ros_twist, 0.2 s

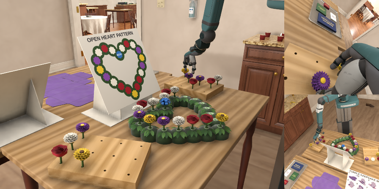R 354 -474 113, 0 0 -100, 50 -86 0, 36, tips 15 12 124, 15 82 126, 7 43 74. Camera 490 875 506, 9 -92 -38, -100 -9 -1

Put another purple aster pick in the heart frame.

twist: {linear: {x: -0.001, y: 0.000, z: -0.076}, angular: {x: 0.00, y: 0.00, z: 0.00}}
gripper: {position: 0.032}
thumb: {thumb_x: 0.000, thumb_y: 0.009, thumb_z: 0.000}
index: {index_x: 0.005, index_y: -0.020, index_z: 0.000}
middle: {middle_x: 0.000, middle_y: 0.000, middle_z: 0.000}
